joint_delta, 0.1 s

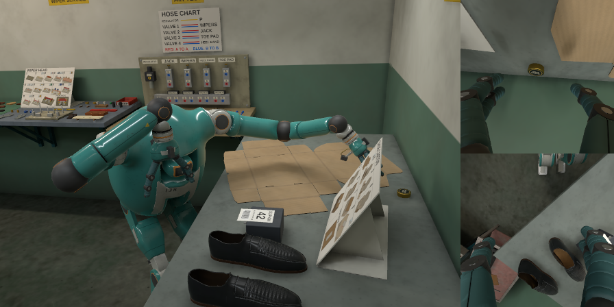R joints 110 69 -39 120 113 -115 -7, 401 -179 223, 0 0 -100, 0 100 0, 126, tips 0 -75 146, 12 74 147, -12 74 147. L joints 43 73 10 85 49 -70 -55, 626 604 92, 64 28 -71, -48 87 -10, 102, tips 0 61 146, 12 -59 147, -12 -59 147. Torso joints 355. Base. Camera 1366 -659 735, -74 55 -37, 61 79 -6

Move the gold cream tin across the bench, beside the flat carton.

R501500501500501500500500 L591474436396483537454486t500494500i500507500m500507500 T499
